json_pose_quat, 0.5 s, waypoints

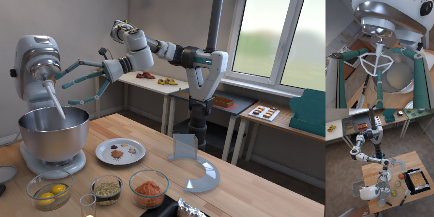R 791 -113 291, 84 -39 -37, -47 -21 -86, 87, tips 0 -50 200, 43 25 200, -43 25 199. Base. Camera 1115 559 493, -74 -57 -34, -63 77 8
{"arm": {"position": [0.791, -0.113, 0.291], "rotation": [0.202, -0.575, 0.594, -0.525], "gripper": 0.087, "thumb": [0.000, -0.050, 0.200], "index": [0.043, 0.025, 0.200], "middle": [-0.043, 0.025, 0.199]}, "base": [0.000, 0.000, 0.000]}

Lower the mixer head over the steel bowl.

{"arm": {"position": [0.745, -0.139, 0.329], "rotation": [0.234, -0.630, 0.549, -0.497], "gripper": 0.150, "thumb": [0.000, -0.084, 0.200], "index": [0.072, 0.042, 0.200], "middle": [-0.072, 0.042, 0.200]}}
